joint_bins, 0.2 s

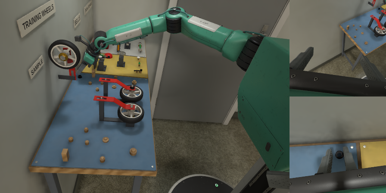R joints 94 51 -116 64 -80 37 6, 800 -497 870, 55 6 -83, 10 -99 -1, 25. L joints 27 72 30 144 -79 90 16, 378 316 1208, 71 -39 -59, -59 -79 -18, 110. Torso joints 596. Base. Camera 552 392 1413, -11 -79 -61, -99 4 13

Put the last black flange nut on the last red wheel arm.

122 127 129 126 128 124 126 59 128 128 128 128 128 128 128 255 128 128 128 128
